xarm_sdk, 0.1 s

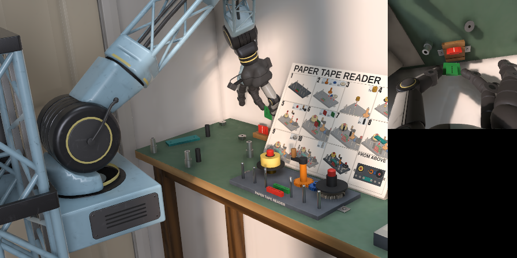R 785 385 108, 35 6 -94, 3 100 7, 41, tips 0 -34 175, 30 108 169, 0 30 178, -30 109 169. Base. Camera -196 -1006 621, 43 85 -32, 87 -48 -9
arm.set_servo_cartesian([784.8, 385.3, 108.2, 175.7, 20.3, 177.0])
arm.set_gripper_position(226)
arm.move_thumb(0.0, -34.0, 175.5)
arm.move_index(30.3, 107.9, 169.1)
arm.move_middle(0.0, 29.8, 177.6)
arm.move_ring(-30.3, 108.8, 168.9)
base.move(0.0, 0.0, 0.0)

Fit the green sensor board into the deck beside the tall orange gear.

arm.set_servo_cartesian([761.9, 367.8, 129.8, 175.6, 20.3, 167.0])
arm.set_gripper_position(145)
arm.move_thumb(0.0, -31.5, 174.8)
arm.move_index(30.3, 108.0, 169.0)
arm.move_middle(0.0, 25.6, 176.4)
arm.move_ring(-30.3, 108.5, 169.1)
